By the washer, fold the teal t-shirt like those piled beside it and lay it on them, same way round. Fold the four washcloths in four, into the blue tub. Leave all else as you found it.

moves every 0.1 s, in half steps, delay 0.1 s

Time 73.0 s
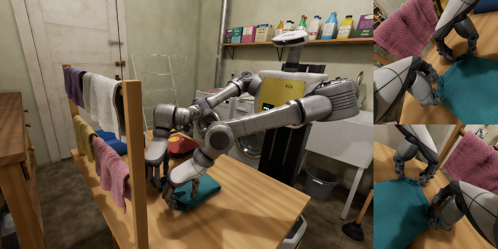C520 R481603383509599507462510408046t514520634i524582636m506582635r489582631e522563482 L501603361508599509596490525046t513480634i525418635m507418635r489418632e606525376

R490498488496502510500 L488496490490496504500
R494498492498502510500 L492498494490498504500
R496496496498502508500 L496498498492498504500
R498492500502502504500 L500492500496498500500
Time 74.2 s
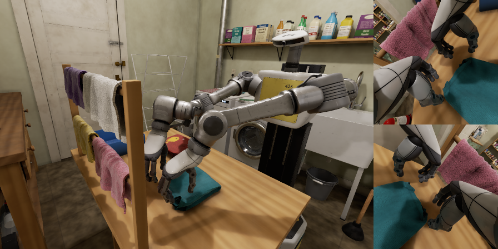C520 R479596382506599513460514409046t514520634i524582636m506582635r489582632e523556477 L500596359513599504595486528046t513480634i525418635m507418635r489418632e602521380

hold
hold
hold
R504496504 L504496502
hold
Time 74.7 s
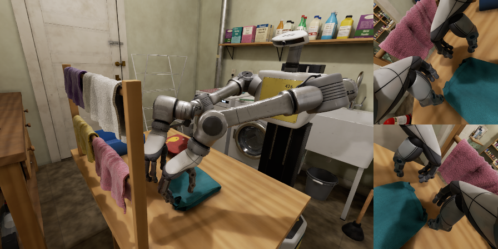C520 R479596382506599513460514409046t514520634i524582636m506582635r489582632e523556477 L500596359513599504595486528046t513480634i525418635m507418635r489418632e602521380

R504496504
hold
hold
R514494512496500502500i500499500m500499500r500499500 L516492512498500504500t500499500
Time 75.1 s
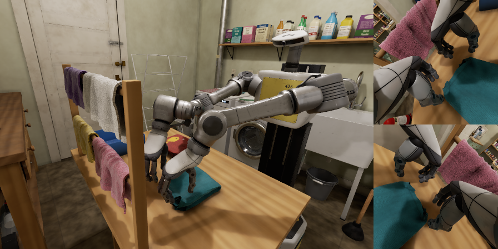C520 R480595382506599513460514409046t514520634i524582636m506582635r489582632e523556478 L500596359513599504595486528046t513480634i525418635m507418635r489418632e602521380

R526488523492500504500t500503500i500498500 L528486523498500508500t500497500i500501500
R535486531490500504500t500507499i500496499m500498499 L535484529496500512500t500493499i500503500m500502500
R539486533488500504500t500501500i500499500m500499500 L537486533496500514500t500499500i501500500m500500501
R541492535488500506500i501501500 L543490537498500514500i501500500m500501500
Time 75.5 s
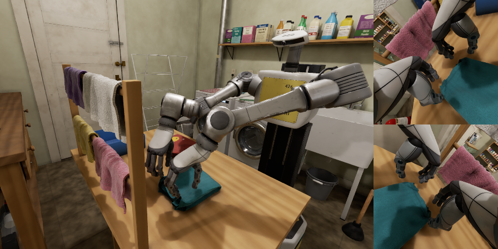C520 R485593386503600507460507409040t514524634i524579635m506581635r489582632e520563485 L505593363507600501596493528040t514476634i525420635m507419635r489418632e609514375

R543494537486500506500e491546556 L545494539498500514500i500499500e549484473
R547496541486500506500i500501500 L549498541496500514500t500502500
R549498545486500506500t500499500 L551500543496500516500
R553502547486498506500 L555504547498500516500
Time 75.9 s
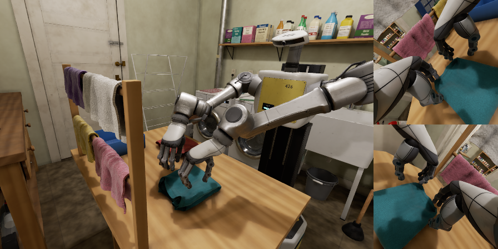C520 R495592395496600495459494409043t514522634i525581635m506581635r489582632e518577502 L515592372494600497596506528043t514479634i525419635m507420635r489418632e625511365

R557508547486498504500 L557510549498502516500
R559520551486498504500 L559518551498502514500
R559528551486498506500 L559528551498502514500e547556475
R553534545486498506500 L549532545496502514500e540560479
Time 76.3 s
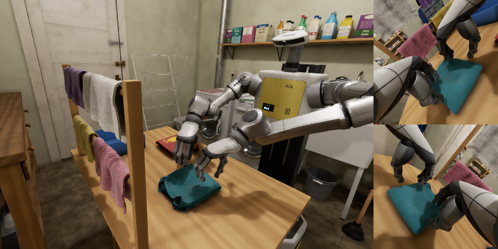C520 R507595405492598483461481410043t514521634i525581635m506581635r489582632e522590515 L527596383483598495595518527044t514479634i525419635m507420635r489418632e637521358

R541534535488498504500 L539534535496502514500e528562489
R524534521492498502500 L524534519498500510500
R508528508 L510530506
R502526502498500500500 L502526502
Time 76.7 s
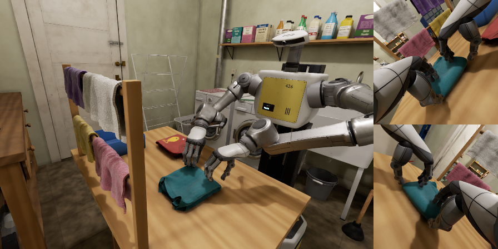C520 R513602409490597477463475411043t514521634i525581635m506581635r489582632e527598523 L532602387475597493593526526044t514479634i525419635m507420635r489418632e641532356

R500522500 L498522500500502500500
R500520500 L498518498
R498518500 L500518498
R498514498 L498516498
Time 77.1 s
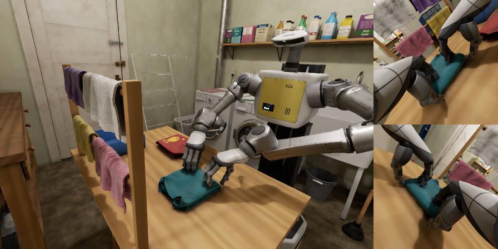C520 R513607409490597476462474411043t514521634i525581635m506581635r489582632e529600524 L532607387475597493593526525044t514479634i525419635m507420635r489418632e641535356

R498512498 L498512500
L500506500
hold
hold
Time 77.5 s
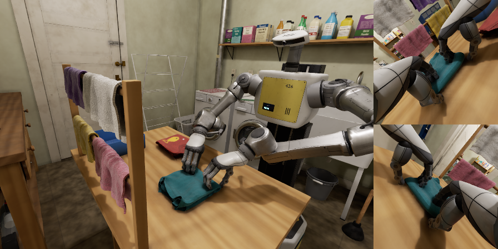C520 R512608409490597476463474411043t514521634i525581635m506580635r489582632e529601524 L531609387475597493593526525043t514479634i525419635m507420635r489418632e641537356

hold
Rt500499501
hold
hold
Rt500498500
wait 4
Lt500501501
hold
hold
Lt500502500
Rt500498501
Rt500497501
hold
Rt500502500i500497500m500497500r500497500 L500502500500500502500t500498500i500502500m500502500r500504500
R500504500496500502500t501505500i500495500m500495500r500495500 L498502500498500506500t501495500i500504500m500504500r500506500
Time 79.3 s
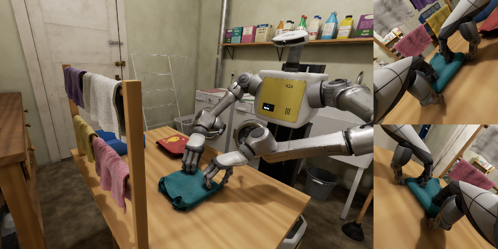C520 R512608408490597476463474411043t514521634i525580635m506580635r489582632e529601524 L531609387475597493593526525043t514479634i525419635m507420635r489418632e641537356

R498504498492500504500r500495500 L498504498498500510500i500504500m500504500r500506500
R498504496490500506500t501505500i500495500m500495500r500495500 L496504498498500510500t501495500i500504500m500504500r500506500
R498504498490500504500t501505500i500495500m500495500r500495500 L496504498496498510500t501496500i500504500m500504500r500506500
R498504498490500504500t501504500i500495500m500495500r500495500 L496504498496498510500i500504500m500504500r500506500
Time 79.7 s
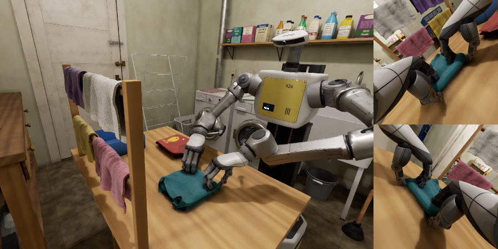C520 R512608408488595472463470412033t515526634i525575635m506575635r489576632e531602525 L531609386470595492592531525034t515474634i525424635m507424635r489425632e643541356

R496504496490500504500t501504500i500495500m500495500r500495500 L496504498498500512500t501497500i500504500m500504500r500506499
R496504496490500504500t501504500i500495500m500495500r500494500 L496504498498500512500t500497500i500504500m500504500r500506499e506526502
R498504498490500504500i500495500m500495500r500494500 L496504496496500510500t500497500i500504500m500504500r500506500
R498504498488500504500t500503500i500495500m500495500r500494500 L496504498496500510500t500497500i500505500m500504500
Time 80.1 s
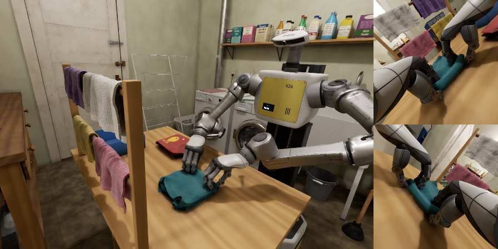C520 R511609407485592465464462415019t516533634i525568636m506568635r489568632e534605527 L529609386462592490589539524023t515469634i525429635m507430635r489434631e645546356

R496502498490500504500t500503500i500494500m500495500r500494500 L496504498498500510500i500505500m500504500r500505500
R496504498490500504500t500503500i500494500m500495500r500494500 L498504498498500510500t500498500i500505500m500505500r500506500
R496504496490500506500t501503501i500494500m500494500r500494500 L496502496496500510500t500498501i500505500m500505500r500506500
R498504496490500506500t501504500i500493499m500494499r500494499 L496504496496500512500t500498501i500505500m500505500r500506500
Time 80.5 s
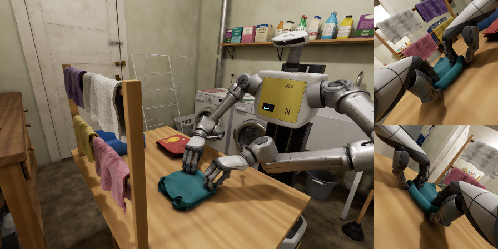C520 R510609406482589458466455418011t516536634i525563636m506563636r489561632e536608529 L528609385456589488586545523015t516465634i525434636m507435635r489440632e646551357

R498504498492500504500t501504500i500492499m500494499r500494499 L496504498498500510500t500497501i500506500m500505500r500506499
R498504500t500501500i500492499m500493499r500494500 Lt501496500i500506500m500505500r500506499
Ri499492499r500495500 Lt501495500i500507500m500506500r500505499
Ri499497499m500493499r500495500 Lt501496500i500508499m500506500
